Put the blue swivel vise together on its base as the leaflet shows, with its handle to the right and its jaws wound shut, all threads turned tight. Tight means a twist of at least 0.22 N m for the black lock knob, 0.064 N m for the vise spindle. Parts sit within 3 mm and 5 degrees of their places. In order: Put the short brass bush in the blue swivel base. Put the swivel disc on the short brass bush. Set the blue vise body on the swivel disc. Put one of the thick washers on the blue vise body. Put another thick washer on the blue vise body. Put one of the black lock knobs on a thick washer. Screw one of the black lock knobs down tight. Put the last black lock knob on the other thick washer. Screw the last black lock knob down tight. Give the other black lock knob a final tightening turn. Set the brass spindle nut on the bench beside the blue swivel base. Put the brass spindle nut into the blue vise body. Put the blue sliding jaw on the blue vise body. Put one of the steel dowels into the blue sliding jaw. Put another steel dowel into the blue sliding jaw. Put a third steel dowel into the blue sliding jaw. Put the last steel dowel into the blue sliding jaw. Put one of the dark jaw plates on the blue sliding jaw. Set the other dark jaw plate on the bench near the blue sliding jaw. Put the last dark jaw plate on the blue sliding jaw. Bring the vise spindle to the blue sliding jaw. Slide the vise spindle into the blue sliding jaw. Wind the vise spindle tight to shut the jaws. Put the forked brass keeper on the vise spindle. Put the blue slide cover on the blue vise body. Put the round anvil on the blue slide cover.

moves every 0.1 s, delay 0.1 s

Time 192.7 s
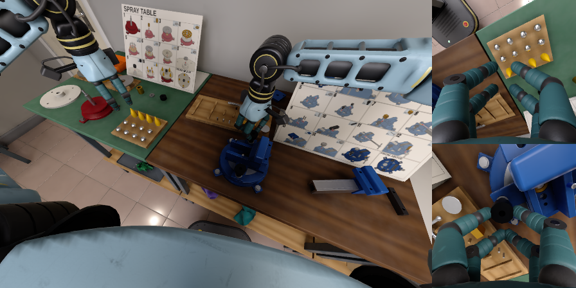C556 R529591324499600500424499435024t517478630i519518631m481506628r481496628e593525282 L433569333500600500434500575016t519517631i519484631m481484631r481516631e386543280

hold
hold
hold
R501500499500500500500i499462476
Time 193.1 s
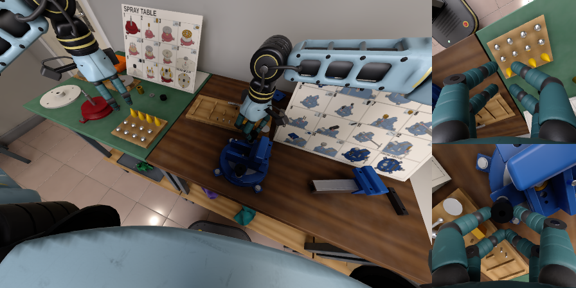C556 R529591324499600500422499438024t517478630i519518631m481506628r481496628e593525282 L433569333500600500434500575016t519517631i519484631m481484631r481516631e387543280

Ri499462476
Ri499462476
Ri499462476
R501500499500500500500i498462476
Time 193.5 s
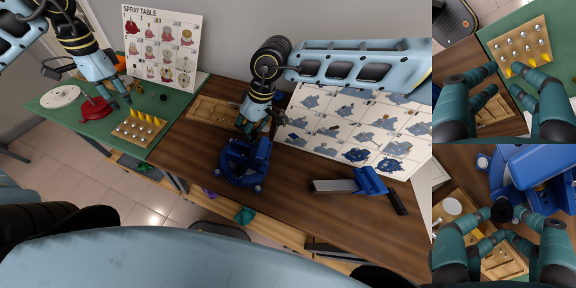C556 R529591324499600500422499437023t518478630i519517630m481506628r481496628e593525282 L433569333500600500434500575016t519517631i519484631m481484631r481516631e387543280

Ri498462476
Rr500529478
Rm500472479r500528478
Rt501524490i500463477m500474480r500526479
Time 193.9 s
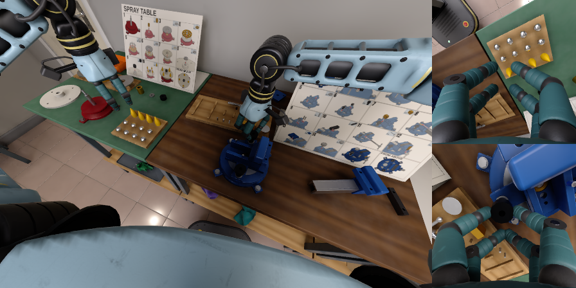C556 R529591324499600500423499436023t518478630i519517630m481506628r481496628e593525282 L433569333500600500434500575016t519517631i519484631m481484631r481516631e386543280

Rt500512497i500481492m500488492r500512492
Rt500499500i500501500m500504500r500496500
Rt500498500i500502500m500506500r500493500
Rt500496500i500504500m500508501r500492501
Rt501494500i500505500m500516502r500484502
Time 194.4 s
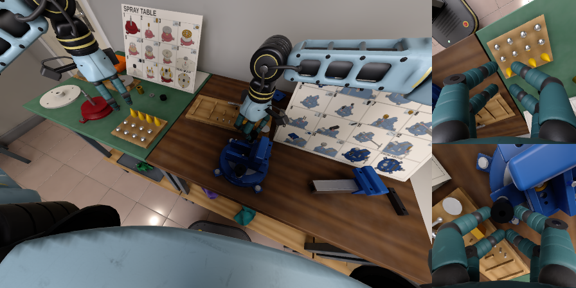C556 R529591324499600500423499437028t518476630i519520631m481509628r481493628e593525282 L433569333500600500434500575016t519517631i519484631m481484631r481516631e386543280

Rt501494500i500506500m500515502r500483502
Rt501498501i500504500m500512502r500486502
Rt500503500
R501492499500501500500t500504501m500503501r500496501
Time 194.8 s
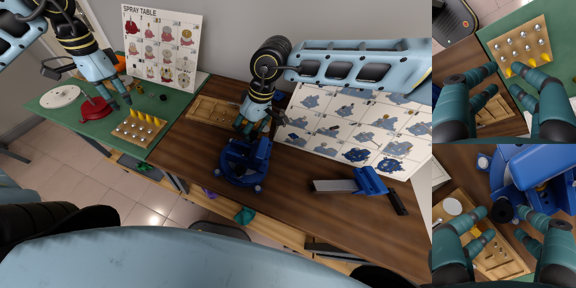C556 R529592324499600500422499437039t518470630i519525631m481524630r481477630e593525281 L433569333500600500434500575016t519517631i519484631m481484631r481516631e386543279

R501482501t500501500i500499500
R501478510502495502500t500504500i500496500m500497500r500503500
R500482523504484506500t500505500r500503500
R499491535506474510500m500496500r500504500
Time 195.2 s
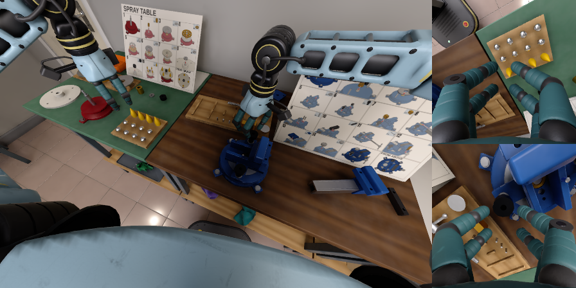C556 R529587326499600500423499436035t518474631i519525631m481526631r481474631e592523281 L433569333500600500434500575016t519517631i519484631m481484631r481516631e386543280

R499500542508469512500t500503499i500495499m500495499r500505499
R500512541509470511500t500510497i500483495m500483495r500517495
R500523536510473509500t500503499i500495499m500495499r500505499
R500529525508480506500t500508498i500489496m500489497r500511497
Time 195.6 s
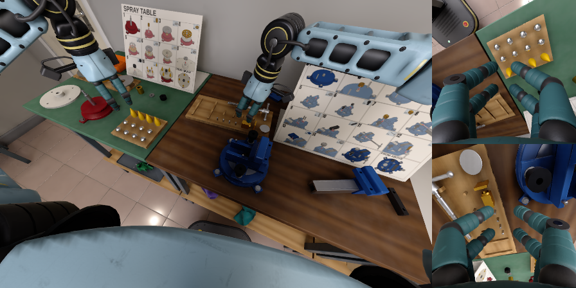C556 R528585338486599504446496416026t518479630i519520630m481521630r481479630e592530284 L433569333500600500434500575016t519517631i519484631m481484631r481516631e386543280

R500529513t500495502i500509503m500508503r500492503
R500522504503496502500
hold
R501504499i500505501
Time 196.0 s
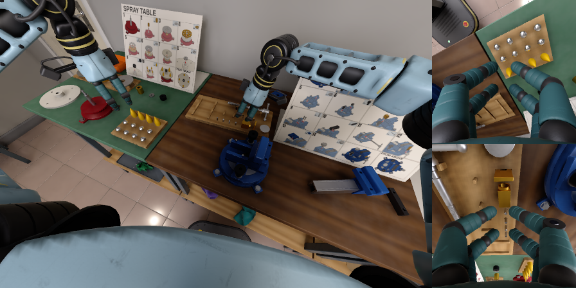C556 R528595346478597508466500406015t518483630i519514629m481515629r481485629e592537286 L433569333500600500434500575016t519517631i519484631m481484631r481516631e386543279

R501501499500500500500
R501500499
hold
hold
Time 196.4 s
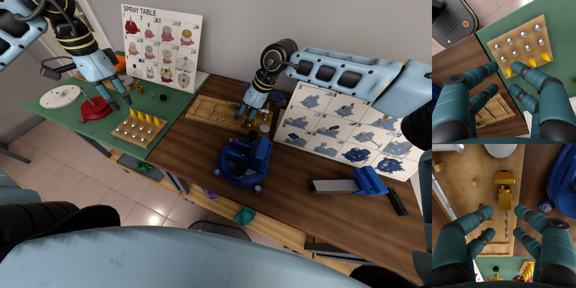C556 R528597347477597508466500406026t518479631i519521631m481521631r481479631e592538286 L433569333500600500434500575016t519517631i519484631m481484631r481516631e386543279

R500502498
R500506498
R500511498
R500513498
R500513498
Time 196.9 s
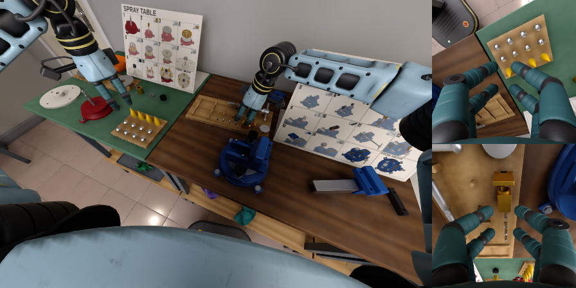C556 R528598346477597508466500406027t518479631i519522631m481521631r481479631e592538286 L433569333500600500434500575016t519517631i519484631m481484631r481516631e386543279

R501513498500499500500
R501510498
hold
hold
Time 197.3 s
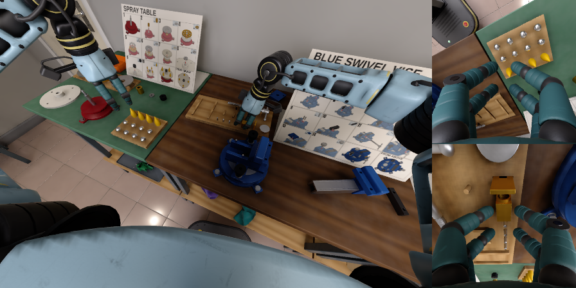C556 R528603346477597508467500406027t518479631i519522631m481521631r481479631e592540286 L433569333500600500434500575016t519517631i519484631m481484631r481516631e386543279

Rt500501500i500499500m500498500r500501500
Rt500510500i500490500m500495500r500505500
Rt500505500
Rt500505500i500495500m500495500r500505500
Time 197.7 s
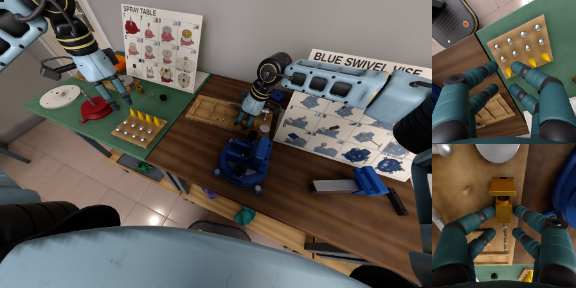C556 R528604346477597508467500406018t518483631i519518631m481519631r481481631e592541286 L433569333500600500434500575016t519517631i519484631m481484631r481516631e386543279

Rt500499500i500500499m500495500r500505500
Ri500501499m500495500r500505500
Rt500504498i500492497m500495498r500505498
Rt500510497i500485495m500490495r500511495
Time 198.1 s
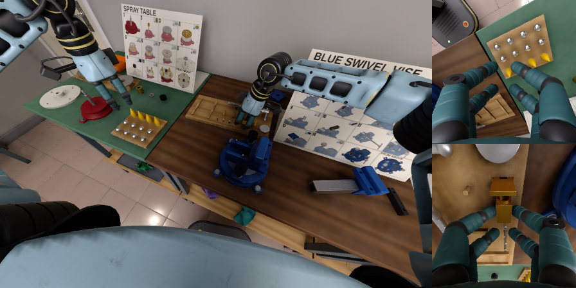C556 R528604346477597508467500406018t518483631i519517631m481513631r481486631e592541286 L433569333500600500434500575016t519517631i519484631m481484631r481516631e386543279

Rt500514495i500478492m500484492r500516492
R501493499i500479491
R500483499
R490478495500501500500t500513495
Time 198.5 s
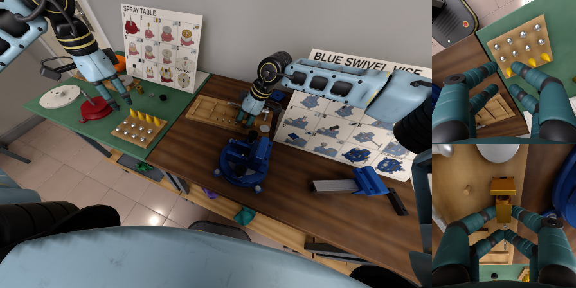C556 R528603346477597508467500406013t518485631i519515631m481506627r481494627e592540286 L433569333500600500434500575016t519517631i519484631m481484631r481516631e386543279

R473482488500502500500
R456490482500503500500
R445498479500503500500e470492510
R442504478500503500500e465494511
